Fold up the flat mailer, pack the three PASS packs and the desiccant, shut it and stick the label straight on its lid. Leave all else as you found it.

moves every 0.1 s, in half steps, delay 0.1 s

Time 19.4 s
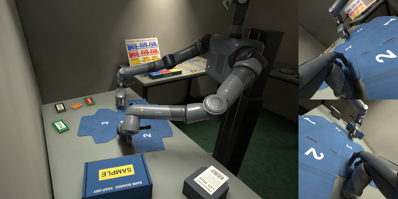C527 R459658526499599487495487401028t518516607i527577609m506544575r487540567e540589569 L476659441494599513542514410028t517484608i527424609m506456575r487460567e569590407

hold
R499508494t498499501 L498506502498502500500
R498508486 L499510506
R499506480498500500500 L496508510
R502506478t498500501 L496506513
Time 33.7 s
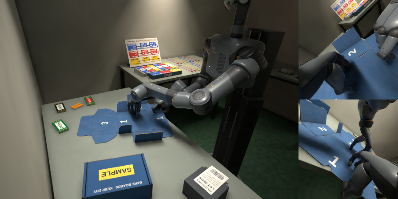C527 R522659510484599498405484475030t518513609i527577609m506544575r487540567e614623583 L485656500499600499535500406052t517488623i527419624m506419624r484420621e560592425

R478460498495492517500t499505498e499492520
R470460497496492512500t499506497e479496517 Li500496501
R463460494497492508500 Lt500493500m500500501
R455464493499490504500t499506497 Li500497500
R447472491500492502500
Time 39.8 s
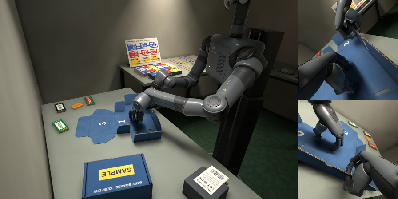C527 R505647510511599502401511495000t518530608i524545606m506544566r487540559e585623571 L490656475500600500534500406051t517487623i527420625m506419625r484420621e570590408

Rm500501498r500501499
R494514499
R494520499r500501499 L501532494
L499496494504500499500
L495452493512502502500
L488410496517502505500t500500501m500501500
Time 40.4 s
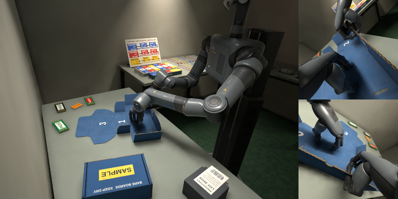C527 R504647510511599502401511495000t518530608i524545605m506545564r487542557e585623571 L491655474500600501534501406048t517484624i527420625m506419625r484420621e570590407

L494396497519504505500t499503500m500501499
R506518503 L516410490523504508500t499504500
L537432482527504508500
L562462470531504507500
L579486464533504507500e594508446
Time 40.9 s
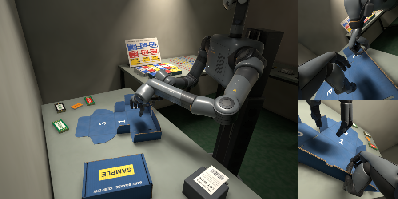C527 R503647510511599502401511495000t518530607i524545605m506545564r487542557e585623570 L493632472493598520530521407050t517486624i527420625m506420625r484420621e578586397

L587500462533504507500
L589500462533506507500
L589504462533506507500
L585512463533504507500
L553544474524504504500
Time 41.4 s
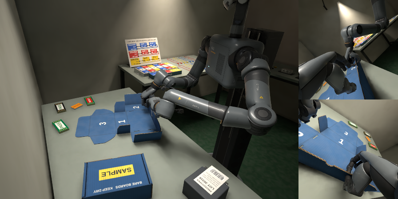C527 R503647510511599502401511495000t518530607i524545605m506545564r487542557e585623570 L516629464486586549523551417050t517486624i527420625m506420625r484420621e606590387

L517576485512502502500
L477560490e482530523
L451524492502500498500e457514517
L437502500
L439500512
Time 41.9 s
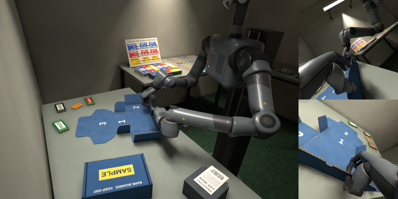C527 R503647510511599502401511495000t518530607i524545605m506545564r487542557e585623571 L519640459485579559520561424050t517487624i527420625m506420625r484420621e610598391

L445498527
L455498541
L469500554t499498500
L486502561t499497500
L504502560t499496500e490504509
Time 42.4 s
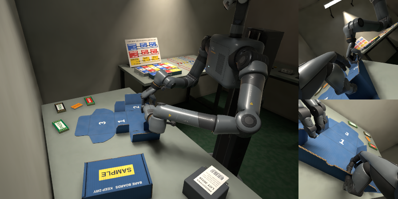C527 R503647510511599502401511495000t518530607i524545605m506545564r487542557e585623571 L506639467485579559521561423053t517489624i527420625m506420625r484420621e598601397

L515498555
L509462530t500496499
L495426505
L491440494
L495478495t501501500
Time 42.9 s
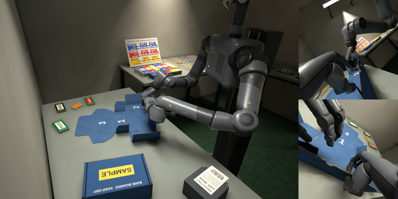C527 R504647510511599502401511495000t518530607i524545605m506545564r487542557e585623571 L507631478485579559520561423048t516485623i527420625m506420625r484420621e596599396

hold
Lt501502501
hold
hold
L498502502
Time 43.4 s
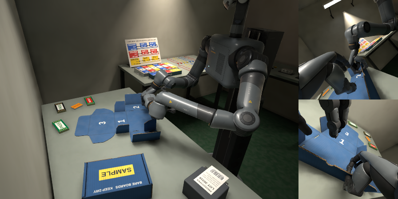C527 R504647510511599502401511495000t518530607i524545605m506545564r487542557e585623571 L506628477485579559521561424050t517486624i527420625m506420625r484420621e596598395

hold
hold
hold
Rt501507497i500494496 L489502502491494494500t500498500i500501500r500503500
Rt500501500i500499500 L483504505481488491500t500491499i500505499m500502500
Rt500499500i500500501 L481502505479484491500t500497500i500502500m500501500
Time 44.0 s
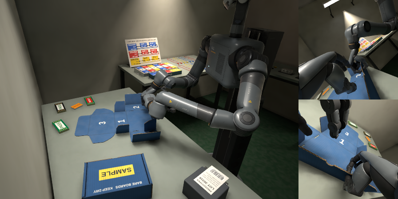C527 R504647510511599502401511495000t518530607i524545605m506545564r487542557e585623571 L506628477485581557523559422049t517486624i527420625m506420625r484420621e595597395

R502510502t500498500i500501501 L483502505480484489500t500490498i500506499m500504499
R496468512500496500500t500497500 L483502505480484489500t500503500i500499500m500501500
R487432518500488502500t500497500i500503501 L483502507479484491500
R474432520497472504500t500492501i501512502m500499504r500499503 L485500508479484491500e472468495
R463456518497458504500t500489500i502521502m500499507r500499505 L485500506479484491500e472474499
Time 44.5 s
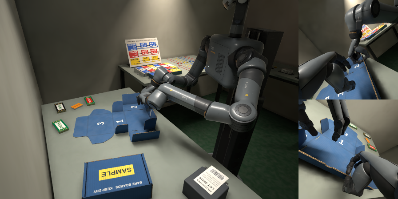C527 R503641512511599503401511491003t518527608i524547606m506545564r487542557e583622571 L501629478487592538540540417042t517482623i526423625m506423624r485422621e589588392

R457474513497450504500t500489501i502521502m500499507r500499505 L483502505479484491500e473484506
R458484511497450504500t499495500i501514501m500500506r500499506 L483504507482484489500
R458486511495450505500t500500499m500500504r500499505 L483504507482482489500
R460488512495450505500t500503499 L483506505479482491500
R459488514497452506500t500504500 L483510505479484491500
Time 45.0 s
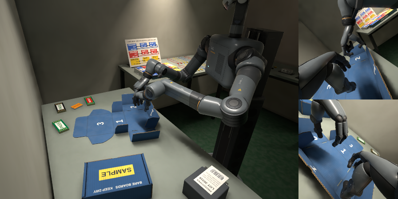C527 R491633516507600504414508449026t517516608i526571609m506544573r487540565e574617579 L496630479492598519556520419045t517484623i526422625m506422625r485422621e581584394

R457488513497452504500t500504500m500500501 L485518508479484491500
R456488511495450503500 L485534508481486491500
R456490511495450505500 L487550504485488491500
R450496508497452508500 L494566501491494494500
R441502502499452508500 L498572500496498499500
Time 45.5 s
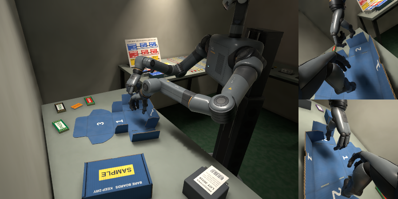C527 R479630519501600502446503416021t518520607i526572609m506543575r487540566e562608583 L492638480500600501568500426045t517484623i526422625m506422625r485422621e574586401

R426514494500452510500 L500566500
R413524488500452514500 L500554500
R413528486500456514500 L500540498
R421530489502462514500 L502528500
R442536493502472511500 L502524500
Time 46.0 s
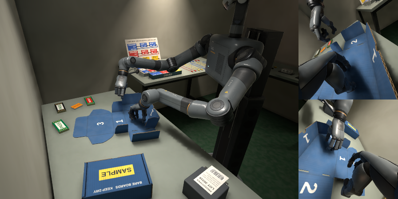C527 R459634517492600500488499401021t517521607i526572609m506544575r487540566e545594573 L492653480501600499568499427045t517484623i526422625m506422625r485422621e574592405

R468544495501484506500 L500522500
R488536498 L502520498
hold
R496508501
hold
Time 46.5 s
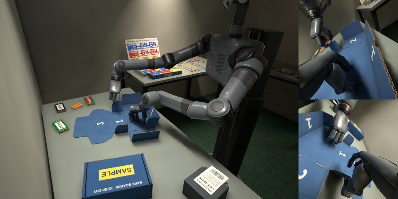C527 R451641515487599498503499400021t517521607i526572609m506544575r487540566e538585562 L492656480500600499568500427044t517484623i526423624m506423624r485422621e574593406

Lm500498501
R501502504 L506520501i500498501 B501500501
R509502510 L512520504t500499501 B504500504
R514502512 L517520507500502498500 B508500508
R518502513500502500500 L523520510i500497501 B511500511
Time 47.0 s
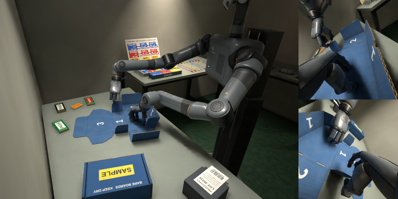C527 R451642516486599499503499400021t517521607i526572609m506544575r487540566e538587563 L492656480499600499568500427044t517484623i526424625m506423625r485422621e575594405

R520504513 L525522510498502498500i500498500 B512500513
R523502518500502500500 L525522510498502498500 B512500514
R521502522500504498500 L521522509498502498500t499503500 B511500513
R517502523500504498500 L517522507498502498500i500501500m500501500 B510500510
R509502520 L511522506498504498500t498506500 B506500507
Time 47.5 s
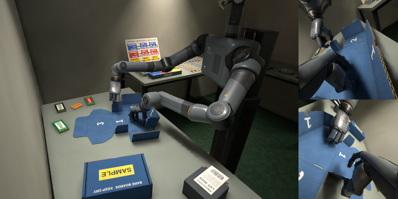C527 R451642513486599499505499400021t517521607i526572609m506544575r487540566e535595568 L492655479500600500570500428043t518479624i527421625m506420625r485422621e574595402

R503502517500502500500 L503522505t497507500i500502500m500502500
R501502516500504500500 L501520504498502500500t497507500
R499500516 L501520504498502500500t496507500
R498502512 L503520505498502498500
Lt497506501
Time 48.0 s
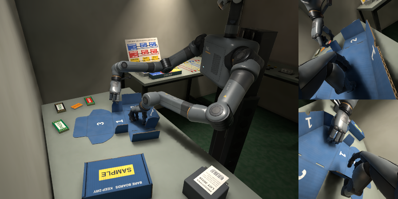C527 R451642515486599499503499400021t517521607i526572609m506544575r487540566e535597571 L492656480499600500569500428044t518483623i526424625m506423625r485422621e573596403

R498502502 L504520499498502498500
Lt498504501i500497500
Li500497500m500499500
R496502497 Lt499503500i500496500
Lm500498500
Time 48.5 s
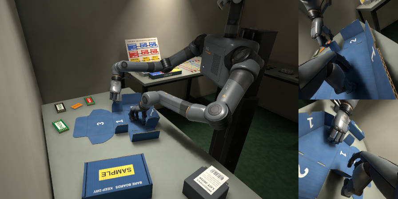C527 R451642516486599499503499400021t517521607i526572609m506544575r487540566e536597572 L492656481500600499568499427046t515486624i526424624m506423624r485422621e573596403

R496504499t500501500i500498500 L498504500t500502500
R490516496500498500500t500504500i500495500 L501512496i500496501m500498501
R481526493500496500500 L501520496t501499500
R479532492500494500500t500503500i500495500 L503522492i500498501
R477532494500494500500t500502500i500496500 L503522494t502493500i500502500m500501500
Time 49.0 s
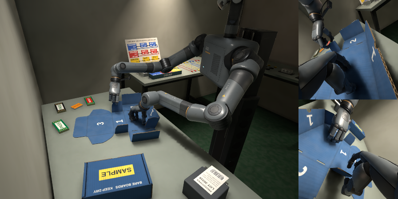C527 R449645515486599498505499400016t518523607i526568609m506544575r487540566e534595569 L492656481500600500568500427048t515487624i526423625m506422625r485422621e573596403

R485524493t500502500i500496500 Lt502489499i500506499m500503499
R492510497t500503500i500496500 Lt502488499m500504499
R498504498t500503500i500496500
R498502498t500504500i500496500 L501522496500498498500t501490499i500503500
R496502497i500496500 L496526497500496498500t501493499i500502500m500499500
